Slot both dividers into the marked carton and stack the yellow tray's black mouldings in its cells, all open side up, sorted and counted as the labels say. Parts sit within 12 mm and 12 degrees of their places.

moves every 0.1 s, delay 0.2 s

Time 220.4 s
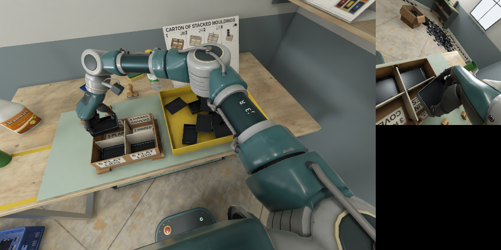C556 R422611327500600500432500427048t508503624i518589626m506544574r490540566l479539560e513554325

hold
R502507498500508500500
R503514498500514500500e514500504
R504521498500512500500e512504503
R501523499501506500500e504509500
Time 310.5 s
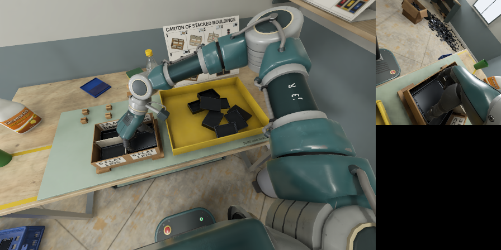C556 R455619315503600505426505433058t513490624i521583626m506544574r490540566l479539560e544539328

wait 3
R500501499501500500500
R500501499503500500500
R499502498505500501500
R499502498505500501500
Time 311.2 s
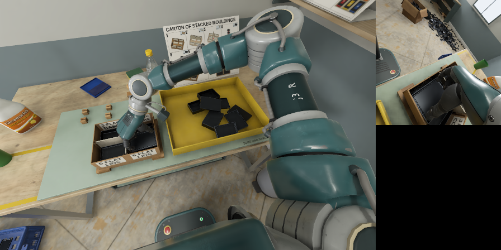C556 R456620315503600507426507433056t512491624i521581625m506544574r490540566l479539560e543538328

R499502498505500501500
R500502498505500500500
R499502498505500500500
R499502498505500501500
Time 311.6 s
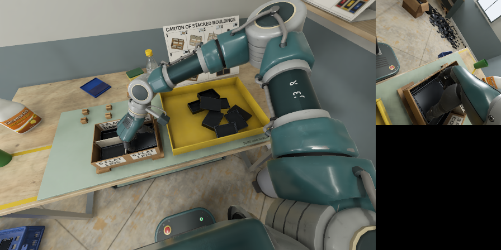C556 R455620315502599515426512434057t512491624i521581625m506544574r490540566l479539560e542535328

R499501499504500501500
R500500499
R500501499501499500500
hold
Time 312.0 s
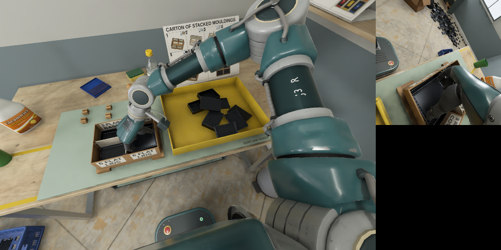C556 R455621315502598519426514435057t512491624i521581625m506544574r490540566l479539560e541532327

hold
R499500499
Rt499500500
R499500499500501499500
R499501499501501498500
R498502499501501497500
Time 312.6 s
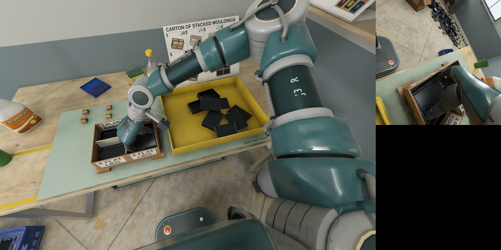C556 R455621315502598519426515435056t512491624i521581625m506544574r490540566l479539560e541532327

R498502499501501497500
R499501499501501497500e491494499
R499501499501501498500
hold
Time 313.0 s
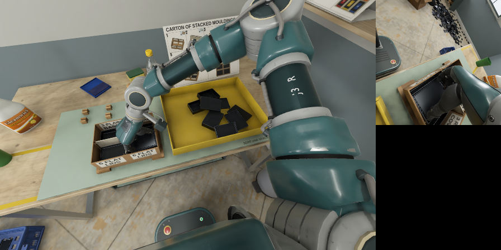C556 R455622315507598521425519436056t512491624i521581625m506544574r490540566l479539560e538530327

R499501499500500499500
hold
hold
hold
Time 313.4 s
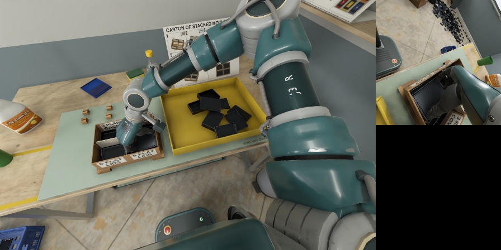C556 R455623315508597521426520436056t512492624i521581625m506544574r490540566l479539560e536530326

R500499499498500501500t499500500
R501497500495500502500
R501496501493500503500
R501496501492500503500
R501497500492500503500t500499500
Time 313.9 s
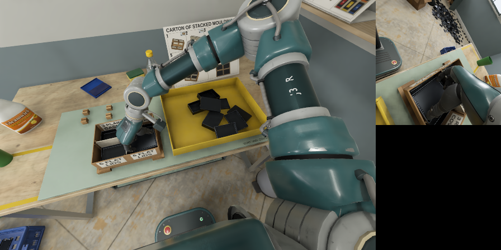C556 R455622315507598517425516436055t511493624i521581625m506544574r490540566l479539560e540533327

R501497500492500503500t500499500
R501497500492500503500
R501497499493500503500
R501498498494500503500t500499500
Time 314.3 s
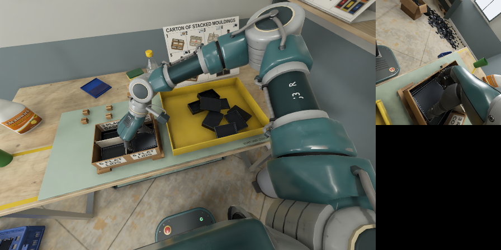C556 R456620315502600506425505434054t511493624i521581625m506544574r490540566l479539560e545540328

R501499497496500502500t501500500
R501500496t501500500
R500500495
R500500496
